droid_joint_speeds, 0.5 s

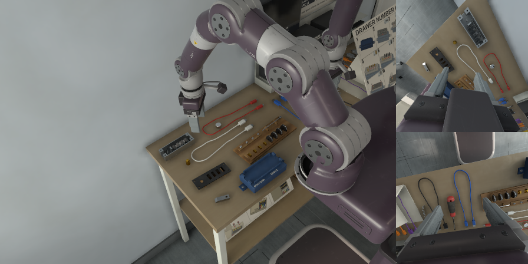R joints 0 19 39 114 -1 8 1, 339 -191 155, -1 0 -100, 0 100 0, 94. L joints 6 41 17 86 0 36 35, 501 236 186, -1 0 -100, 66 -75 0, 62. Torso joints 813. Base. Camera -156 618 940, 60 -34 -73, -59 -80 -11

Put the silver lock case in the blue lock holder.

[0.00, 0.00, 0.00, 0.00, 0.00, 0.00, 0.00, 0.00, 0.08, 0.49, -0.12, -0.51, -0.01, 0.15, 0.85, 0.34, 0.000, 0.000, 0.000, 0.000]
